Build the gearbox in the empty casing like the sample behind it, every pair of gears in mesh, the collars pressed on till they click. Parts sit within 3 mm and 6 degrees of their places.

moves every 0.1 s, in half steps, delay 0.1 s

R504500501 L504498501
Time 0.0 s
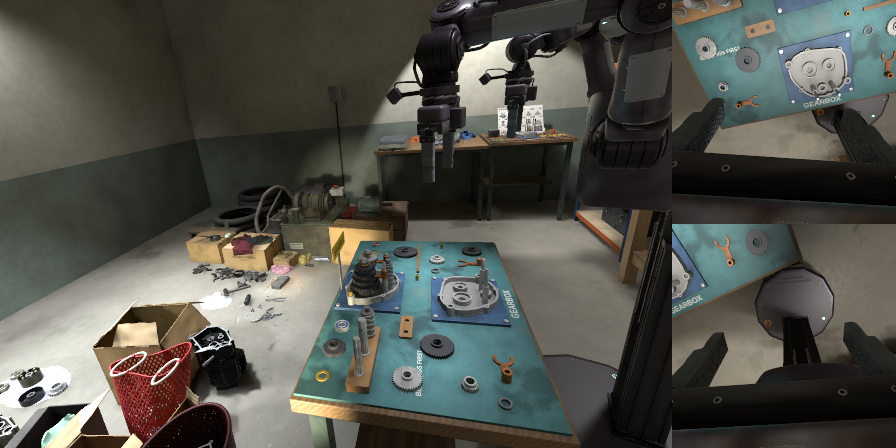C521 R622537495500600500555500584110e693466536 L546541414500600500555500584110e619475393

B501503502
B502510507
R501498498 B504520514
L498502493 B506529522
B507538528
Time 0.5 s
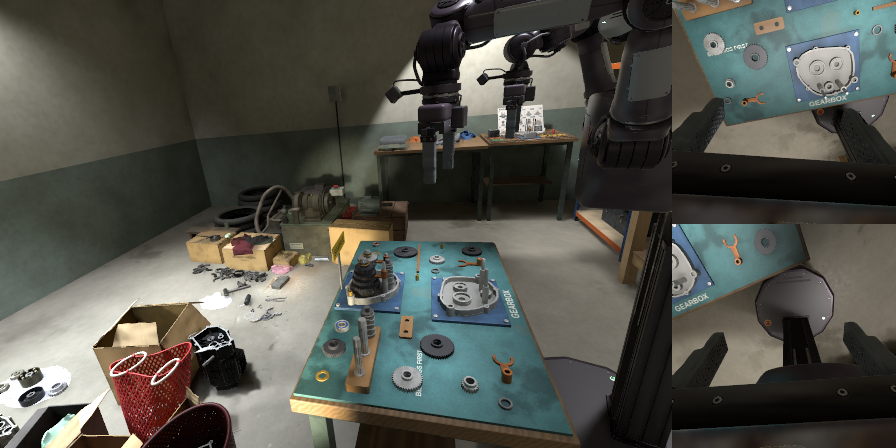C521 R616537487500600500551500586110e684465530 L543540404500600500551501586110e616475385

B508544532
B509549535
B510552539
B510554540
B510553539
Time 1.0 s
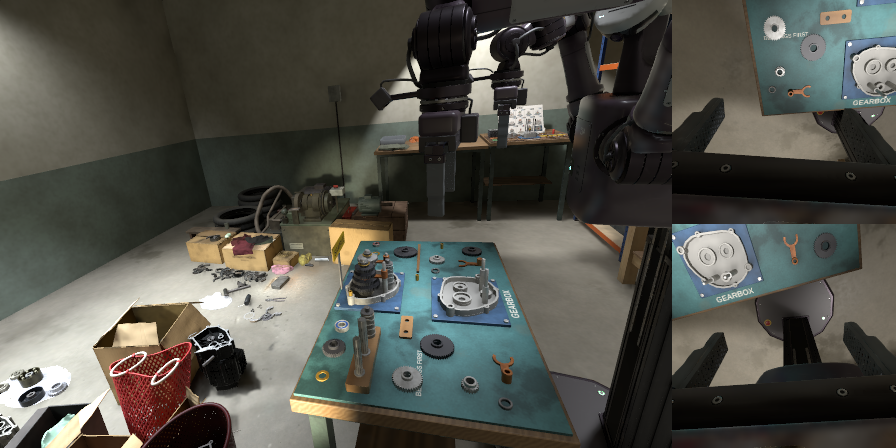C521 R594537454500600500539500592110e656465508 L534541362500600500539500592110e609475354

B509551537
B508546534
B507540530
B507533525
B505525518
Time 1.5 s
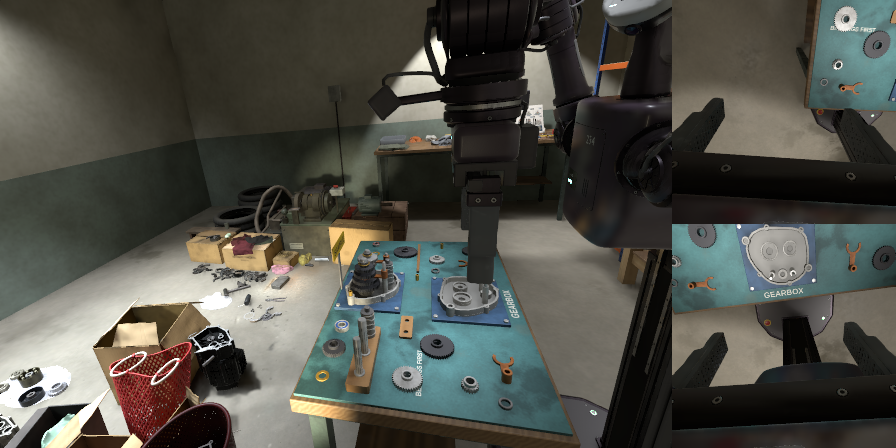C521 R579537423500600501527499596110e635465485 L531541324500600500527500596110e608475326

B503515511
B501506504
hold
hold
hold
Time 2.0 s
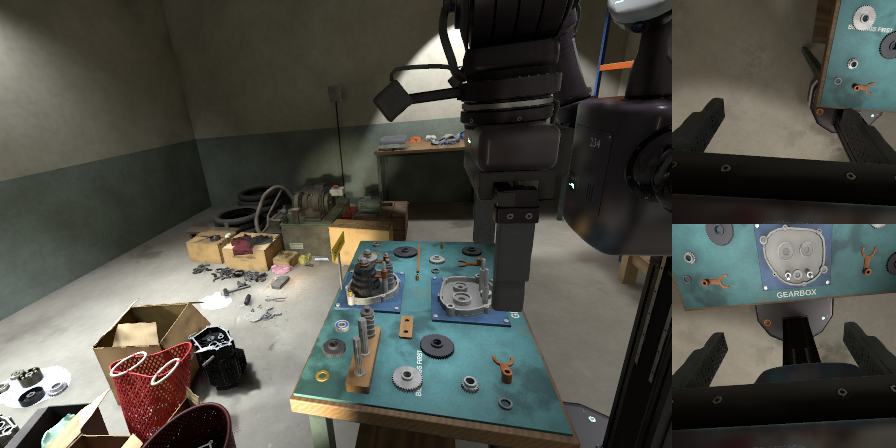C521 R578537419500600500525500597110e632465481 L532540319500600500525500597110e607475322

hold
hold
hold
hold
hold
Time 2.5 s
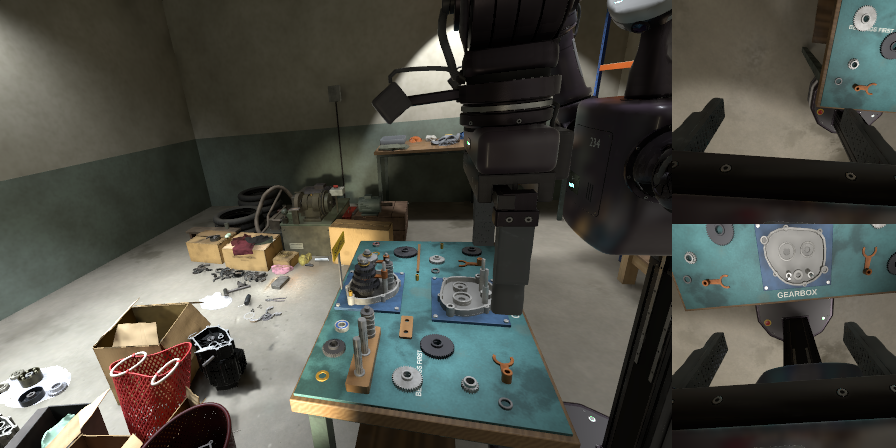C521 R577537418500600500525500597110e631465481 L531541318500600500525500597110e607475321

hold
hold
R502490501e497490495 L502490501e496492501
R502474501e497474497 L502474501e496476501
R504458501e499462496 L504458501e495462503
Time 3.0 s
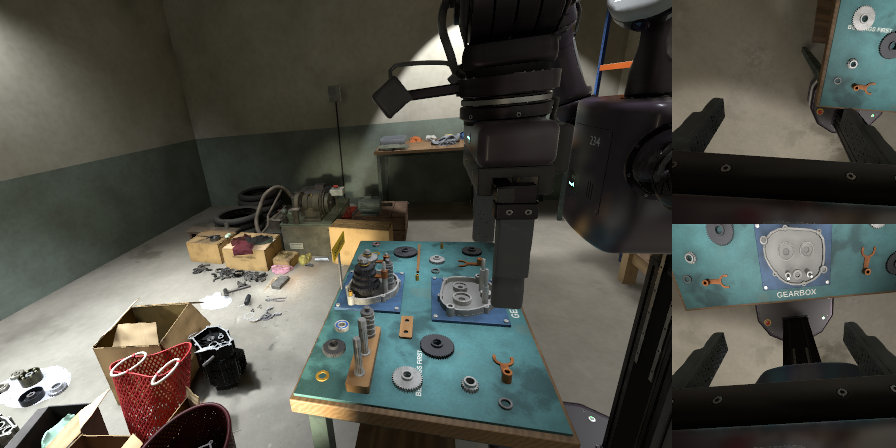C521 R577534418500600500525500597110e632463481 L531538318500600500525500597110e607472322

R506450502e502458494 L506448502e495456509
R503450503e502458492 L504448501e493456508
R503456503e500458494 L503454503e492458504
R502460501e497460497 L501460503e494460500
R502466501e492462499 L502466501e495462496
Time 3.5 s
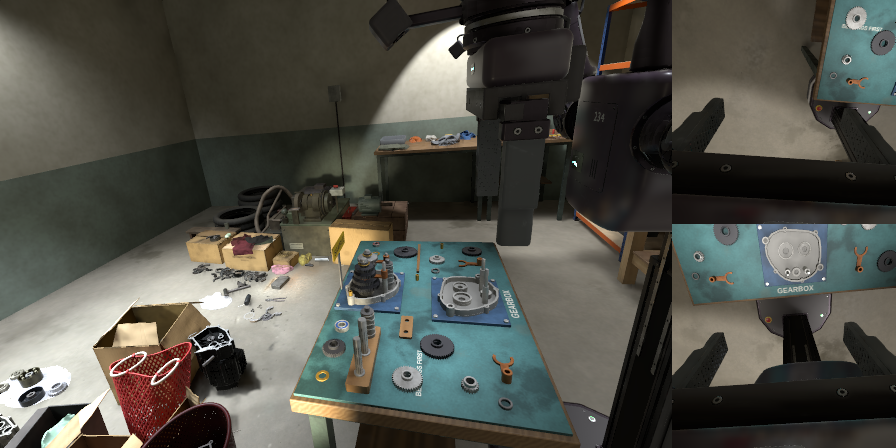C521 R577522419500600500525500597110e633451480 L531525318500600500525500597110e607460323

R504478501e489468503 L504478501e497472491
L504490501
hold
hold
hold
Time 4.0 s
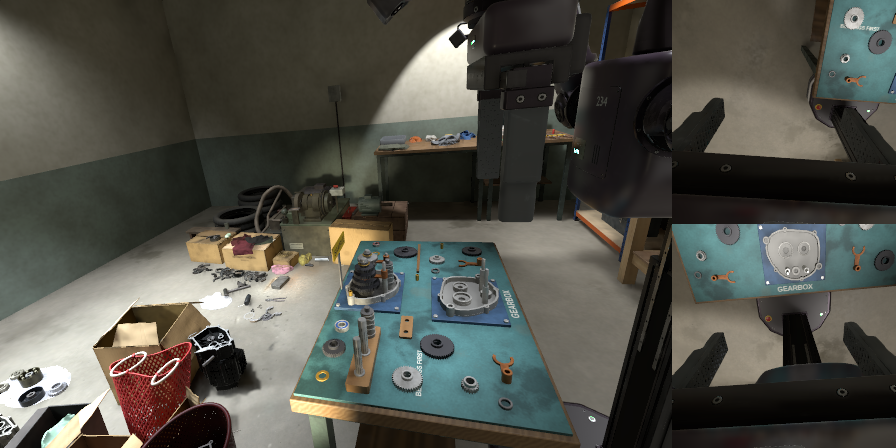C521 R578519418500600500525500597110e631447481 L531523318500600500525500597110e607457321

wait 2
L505500497
L507504490502498501500
L512508481506496502500
L516514471508496502500
L521522462508494502500
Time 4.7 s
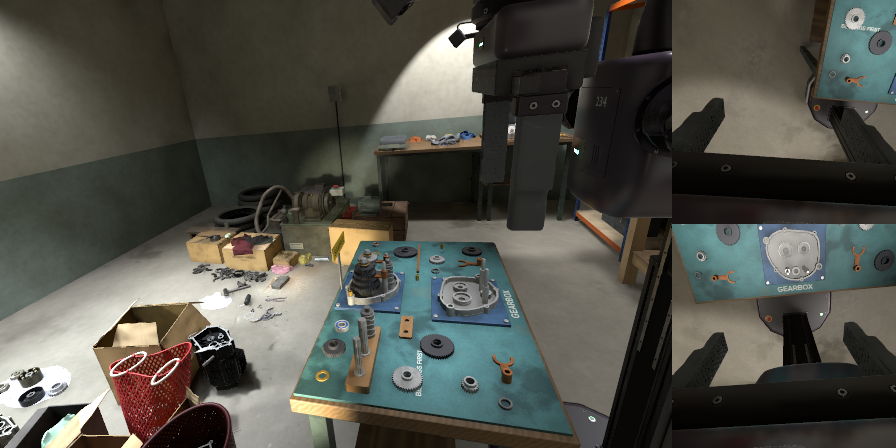C521 R577519419500600500525500597110e631447481 L532524315499600503523497597110e609459317

L522530459510494503500
L526540460512494502500
L527552462512494502500
L527562469515496500500
L526574477518498502500
